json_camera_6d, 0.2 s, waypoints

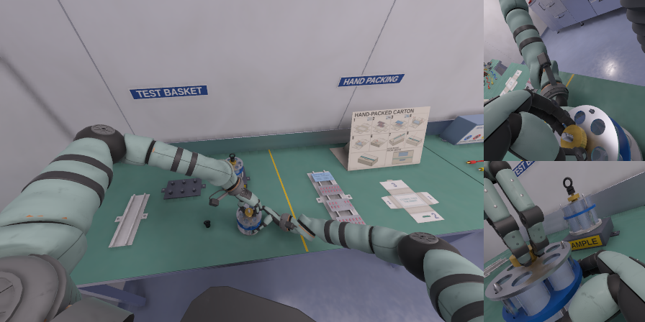R 39 234 638, -91 42 7, -25 -66 71, 72, tips 12 -2 105, 17 88 105, 3 78 106. L 26 184 589, 1 73 69, -97 -15 17, 24, tips 14 -20 104, 20 -57 105, 5 -57 105. Base. Camera 640, -2 -73 -69
{"right": {"position": [0.039, 0.234, 0.638], "rotation": [-0.343, -0.622, -0.704, -0.250, -0.662, 0.707], "gripper": 0.072, "thumb": [0.012, -0.002, 0.105], "index": [0.017, 0.088, 0.105], "middle": [0.003, 0.078, 0.106]}, "left": {"position": [0.026, 0.184, 0.589], "rotation": [-0.223, 0.673, -0.705, -0.975, -0.147, 0.169], "gripper": 0.024, "thumb": [0.014, -0.020, 0.104], "index": [0.020, -0.057, 0.105], "middle": [0.005, -0.057, 0.105]}, "base": [0.000, 0.000, 0.000]}

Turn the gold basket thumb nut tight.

{"right": {"position": [0.038, 0.234, 0.638], "rotation": [-0.345, -0.620, -0.705, -0.251, -0.662, 0.706], "gripper": 0.057, "thumb": [0.014, 0.017, 0.106], "index": [0.018, 0.083, 0.106], "middle": [0.003, 0.072, 0.105]}, "left": {"position": [0.026, 0.185, 0.589], "rotation": [-0.588, 0.557, -0.586, -0.809, -0.394, 0.436], "gripper": 0.009, "thumb": [0.014, -0.034, 0.101], "index": [0.019, -0.049, 0.103], "middle": [0.005, -0.050, 0.103]}, "base": [0.000, 0.000, 0.000]}
